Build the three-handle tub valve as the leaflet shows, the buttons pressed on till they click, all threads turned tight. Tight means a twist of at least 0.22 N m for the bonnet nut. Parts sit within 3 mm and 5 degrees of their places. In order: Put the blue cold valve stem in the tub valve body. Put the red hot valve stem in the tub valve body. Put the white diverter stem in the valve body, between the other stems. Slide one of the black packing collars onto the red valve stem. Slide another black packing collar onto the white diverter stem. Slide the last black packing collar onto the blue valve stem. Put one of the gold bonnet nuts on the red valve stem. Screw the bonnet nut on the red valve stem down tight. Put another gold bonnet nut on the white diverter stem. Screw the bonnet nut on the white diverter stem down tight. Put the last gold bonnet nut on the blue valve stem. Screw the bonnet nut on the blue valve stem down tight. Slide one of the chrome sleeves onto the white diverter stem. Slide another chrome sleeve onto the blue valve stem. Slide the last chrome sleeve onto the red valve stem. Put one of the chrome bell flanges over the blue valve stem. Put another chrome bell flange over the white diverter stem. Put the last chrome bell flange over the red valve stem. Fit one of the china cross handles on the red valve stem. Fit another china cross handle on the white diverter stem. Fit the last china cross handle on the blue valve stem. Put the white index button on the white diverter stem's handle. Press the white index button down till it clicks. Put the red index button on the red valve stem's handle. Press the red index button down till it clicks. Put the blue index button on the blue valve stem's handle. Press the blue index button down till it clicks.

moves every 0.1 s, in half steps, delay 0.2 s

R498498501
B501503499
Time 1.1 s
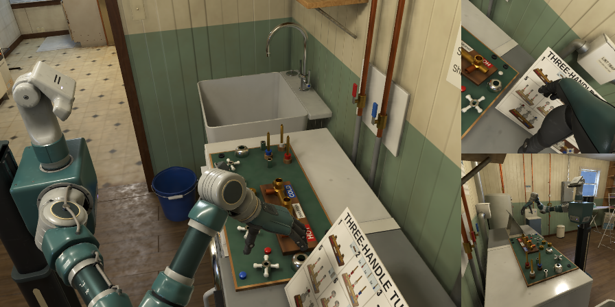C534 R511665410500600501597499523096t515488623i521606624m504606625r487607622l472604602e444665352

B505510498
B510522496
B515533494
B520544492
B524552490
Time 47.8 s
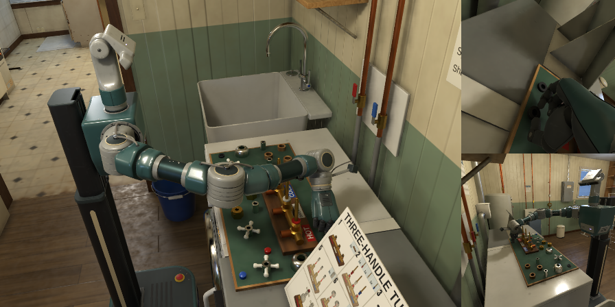C534 R558720473500600500509500400009t517530607i518562608m506545564r490542557l479541552e483659458

R484434500500474500500
R476420498500474500500
R466404497500474500500
R456396495502474500500
R448394494502474500500
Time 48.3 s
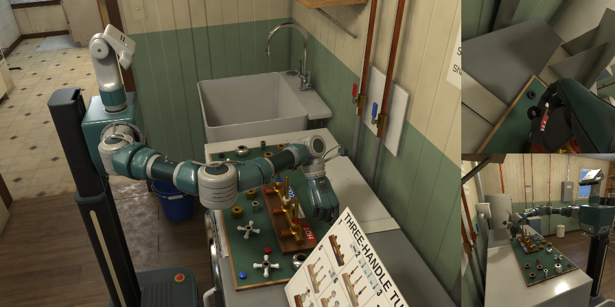C534 R555705472500600500529500404009t517530607i518562608m506545564r490542557l479541552e479652449

R441398491500474502500
R431410489500474502500
R425424490500474500500
R434462492500476500500
R454500495500480500500
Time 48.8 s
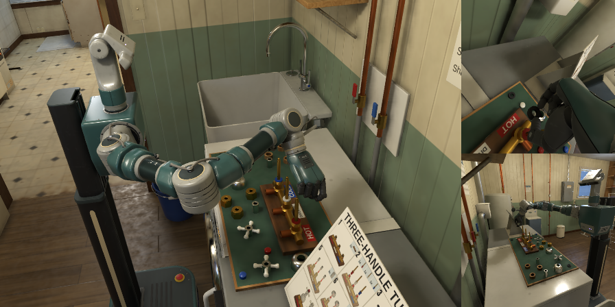C534 R540680470500600500550500413009t517530607i518562608m506545564r490542557l479541552e468643436

R476518498
R490510500500496502500
hold
hold
R496498499
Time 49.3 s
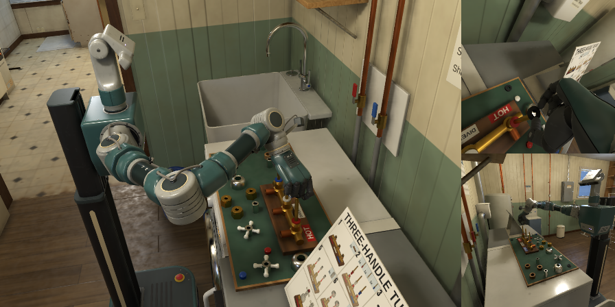C534 R532679468500600500560500420009t517530607i518562608m506545564r490542557l479541552e460643428

R494500497
R494506499
R496514501
R498518502
R498520502500500498500
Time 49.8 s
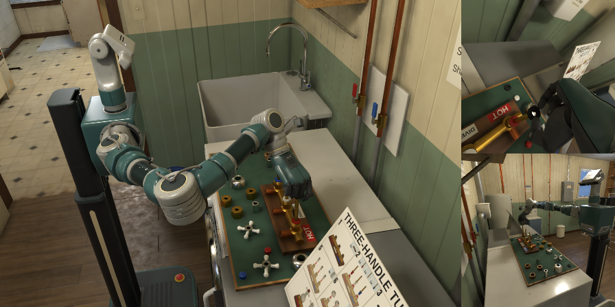C534 R532680468500600500560500420009t517530607i518562608m506545564r490542557l479541552e459643428

R498524502503500494500
R496530501507500491500
R494546501513500484500
R494558499518500476500
R494564499518500474500
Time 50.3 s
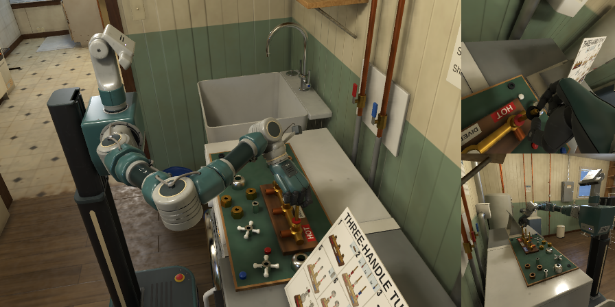C534 R532687468504600503560500420009t517530607i518562608m506545564r490542557l479541552e458646426

R494558499518500476500
R496546501510500485500
R498532502
R499518504500500498500
R500510502
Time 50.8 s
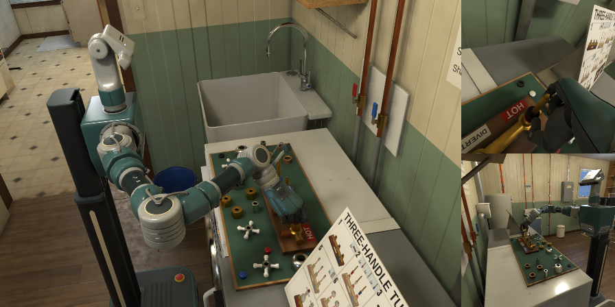C534 R532701468521596516560500420008t517530607i518562608m506545564r490542557l479541552e449653420

R498504502
hold
hold
hold
Rt500501499i500497498
Rt500500501i500499500
